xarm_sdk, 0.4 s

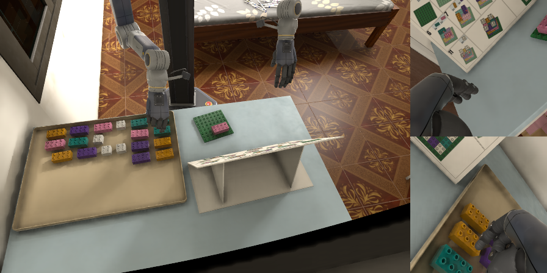R 506 -46 65, 4 -19 -98, 98 19 1, 22, tips 16 21 124, 15 72 125, 6 43 74, -10 40 66, -21 39 59. L 303 411 132, 0 0 -100, -100 0 0, 96, tips 15 12 123, 21 -106 124, 4 -106 125, -12 -107 122, -28 -104 102. Base. Camera 1063 81 836, -55 4 -84, 2 100 4
right.set_servo_cartesian([506.5, -46.0, 64.7, 179.7, 11.2, 100.8])
right.set_gripper_position(191)
right.move_thumb(15.6, 21.2, 124.2)
right.move_index(15.4, 72.4, 125.3)
right.move_middle(6.2, 43.1, 74.0)
right.move_ring(-10.3, 40.0, 65.8)
right.move_little(-21.4, 39.2, 59.4)
left.set_servo_cartesian([303.2, 410.7, 132.2, 179.8, 0.1, -89.9])
left.set_gripper_position(850)
left.move_thumb(15.0, 12.2, 123.0)
left.move_index(21.1, -106.0, 124.1)
left.move_middle(3.8, -106.3, 125.3)
left.move_ring(-12.5, -106.9, 121.5)
left.move_little(-28.1, -104.4, 102.2)
base.move(0.0, 0.0, 0.0)

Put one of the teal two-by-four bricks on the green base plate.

right.set_servo_cartesian([506.8, -51.6, 53.4, 179.9, 12.2, 100.4])
right.set_gripper_position(194)
right.move_thumb(15.8, 20.4, 124.8)
right.move_index(15.5, 71.6, 125.3)
right.move_middle(6.2, 43.2, 74.2)
right.move_ring(-10.4, 40.1, 65.8)
right.move_little(-21.0, 39.1, 58.9)
left.set_servo_cartesian([303.3, 410.9, 132.1, 179.8, 0.2, -89.9])
left.move_thumb(15.0, 12.0, 123.1)
left.move_index(21.1, -105.7, 124.2)
left.move_middle(3.8, -106.2, 125.4)
left.move_ring(-12.6, -106.9, 121.5)
base.move(0.1, 0.1, 0.0)
